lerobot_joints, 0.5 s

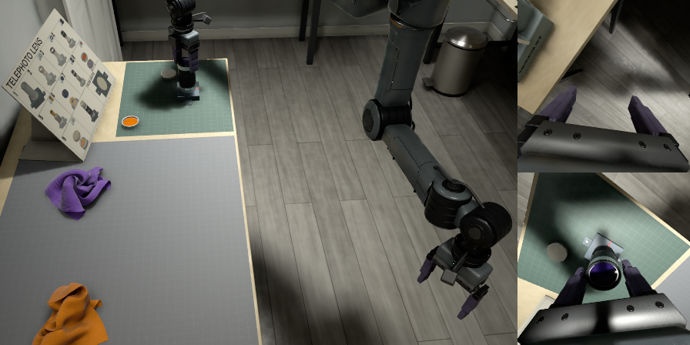R joints 38 78 -79 111 -55 -22 96, 293 -418 123, 0 0 -100, -33 95 0, 65. L joints 2 -2 73 102 27 -97 87, 152 622 127, 12 4 -99, 12 -99 -3, 94. Torso joints 599. Base. Camera 773 876 1008, -36 -60 -71, -87 49 4
{"right_j1.pos": 38.2, "right_j2.pos": 77.8, "right_j3.pos": -78.6, "right_j4.pos": 110.6, "right_j5.pos": -54.9, "right_j6.pos": -22.1, "right_j7.pos": 95.5, "right_grip.pos": 69, "left_j1.pos": 2.1, "left_j2.pos": -1.9, "left_j3.pos": 73.2, "left_j4.pos": 101.6, "left_j5.pos": 26.7, "left_j6.pos": -97.0, "left_j7.pos": 87.2, "left_grip.pos": 100, "t1.pos": 599.3, "forward.pos": 0.0, "left.pos": 0.0, "turn_left.pos": 0.0}

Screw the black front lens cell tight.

{"right_j1.pos": 42.9, "right_j2.pos": 77.8, "right_j3.pos": -84.1, "right_j4.pos": 110.5, "right_j5.pos": -54.0, "right_j6.pos": -21.5, "right_j7.pos": 34.9, "right_grip.pos": 69, "left_j1.pos": 2.2, "left_j2.pos": -1.9, "left_j3.pos": 73.3, "left_j4.pos": 101.6, "left_j5.pos": 26.7, "left_j6.pos": -96.9, "left_j7.pos": 87.1, "left_grip.pos": 100, "t1.pos": 599.9, "forward.pos": 0.0, "left.pos": -0.1, "turn_left.pos": 0.0}
